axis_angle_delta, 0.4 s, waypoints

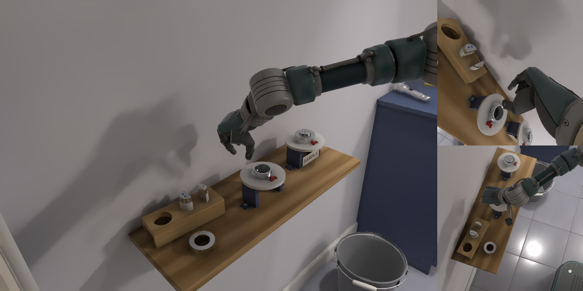R 678 -100 149, 9 -30 -95, 97 24 2, 15, tips 15 26 124, 15 68 126, 6 43 74, -10 40 66, -21 39 60. Camera 153 362 573, 69 -52 -50, -63 -77 -7

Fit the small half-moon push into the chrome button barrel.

position: 1.0 3.8 -0.7; rotation: -0.11 -0.08 0.99 28.7; gripper: 1.6; thumb: 0.0 -0.1 0.0; index: 0.0 0.0 0.0; middle: 0.0 -0.1 0.0; ring: 0.0 0.0 0.0; little: 0.0 0.0 0.0
